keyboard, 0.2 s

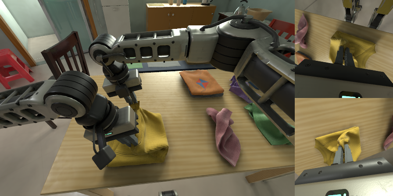R -53 329 295, 25 97 2, 96 -25 8, 7. L -44 329 146, 37 93 3, -93 37 -9, 7. Base. Head -6 46. Camera 1234, 0 72 70, 100 0 0

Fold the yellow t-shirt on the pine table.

R> a22 f17 s2 x1 L> a22 f18 s2 l1 x1
